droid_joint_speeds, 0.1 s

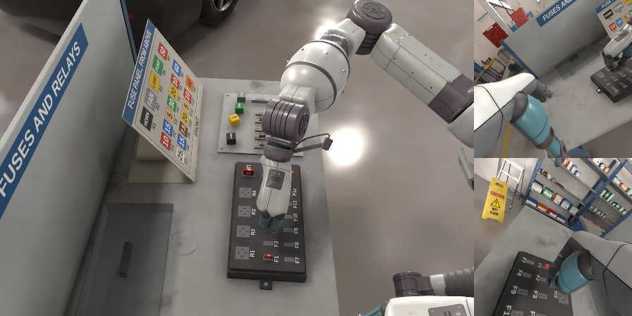R joints 143 51 -99 115 112 -49 -16, 663 -47 101, 2 9 -100, 26 96 9, 0, tips 21 49 153, 24 69 154, 9 56 79. L joints 151 70 -67 136 -84 101 -114, 501 248 287, 0 0 -100, -100 0 0, 119, tips 22 14 152, 30 -130 154, 6 -130 154. Torso joints 278. Camera 740 411 905, 1 -63 -77, -100 -4 1

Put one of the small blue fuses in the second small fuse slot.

[-0.13, -0.07, -0.04, 0.00, -0.16, 0.12, 0.06, 1.00, 0.000, 0.000, 0.000, 0.000, 0.000, 0.000, 0.000, 0.000, 0.000, 0.00, 0.00, 0.00, 0.00, 0.00, 0.00, 0.00, 0.00, 0.000, 0.000, 0.000, 0.000, 0.000, 0.000, 0.000, 0.000, 0.000, 0.000]
